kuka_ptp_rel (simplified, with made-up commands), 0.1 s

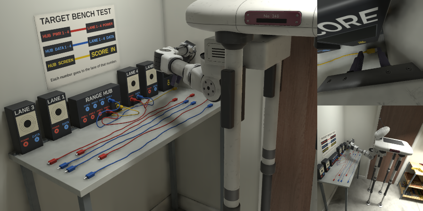R joints 14 95 97 64 -72 -81 -80, 791 -466 896, 44 0 -90, 0 -100 0, 40. Torso joints 611. Base. Camera -333 999 1450, 61 -71 -35, -77 -63 -7

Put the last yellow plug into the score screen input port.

PTP_REL {A1 0.11, A2 -0.67, A3 0.26, A4 -0.03, A5 0.51, A6 0.42, A7 -0.31}
